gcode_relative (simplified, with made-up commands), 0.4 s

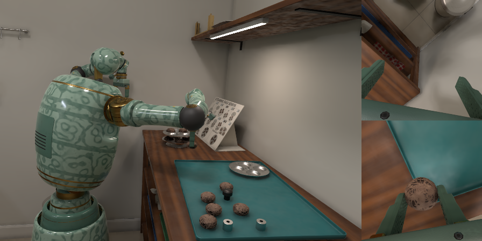R 416 -366 108, -1 -1 -100, -74 -67 2, 46. L 445 262 241, 0 0 -100, 0 100 0, 110. Base. Camera -511 -1144 450, 72 67 -19, 69 -72 6

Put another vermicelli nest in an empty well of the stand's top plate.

T1 G91 G1 X61.8 Y70.1 Z8.4 A-0.1 B-0.1 C0.4 S43.2
